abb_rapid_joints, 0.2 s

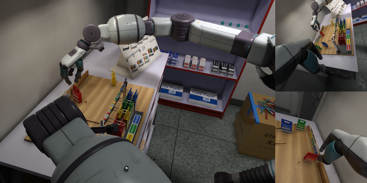R joints 116 29 -94 57 112 -49 -32, 977 -123 130, 2 6 -100, 62 78 6, 5, tips 21 40 153, 24 76 155, 8 55 93. L joints 134 69 -101 103 112 -59 -26, 712 332 252, 0 0 -100, -57 82 0, 11, tips 21 -36 153, 23 -81 155, 9 -54 93. Torso joints 421. Base. Camera 482 660 756, 16 -78 -60, -96 -26 8
T_ROB_R: MoveAbsJ [116.3,29.2,-93.6,57.2,111.7,-49.3,-31.8], vmax, fine, tool0;
T_ROB_R: g_MoveTo 4.5;
T_ROB_R: Set_thumb [21.4,40.2,153.2];
T_ROB_R: Set_index [23.9,75.6,154.7];
T_ROB_R: Set_middle [8.1,54.7,93.0];
T_ROB_L: MoveAbsJ [134.3,69.5,-100.9,102.5,111.6,-58.6,-26.3], vmax, fine, tool0;
T_ROB_L: g_MoveTo 11.3;
T_ROB_L: Set_thumb [21.5,-35.8,153.4];
T_ROB_L: Set_index [23.3,-80.6,155.1];
T_ROB_L: Set_middle [9.0,-54.4,92.5];
Set_torso [421.3];
Set_base [0.0,0.0,0.0];

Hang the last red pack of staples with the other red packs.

T_ROB_R: MoveAbsJ [116.3,29.2,-93.7,57.3,111.5,-49.0,-31.5], vmax, fine, tool0;
T_ROB_R: Set_thumb [21.3,39.8,153.2];
T_ROB_R: Set_index [23.8,75.5,154.7];
T_ROB_R: Set_middle [8.0,54.7,93.1];
T_ROB_L: MoveAbsJ [134.2,69.4,-100.9,102.4,111.6,-58.6,-26.4], vmax, fine, tool0;
T_ROB_L: g_MoveTo 11.6;
T_ROB_L: Set_thumb [21.6,-35.3,153.0];
T_ROB_L: Set_index [23.2,-80.5,155.1];
T_ROB_L: Set_middle [8.9,-54.4,92.6];
Set_base [-0.1,-0.1,0.0];
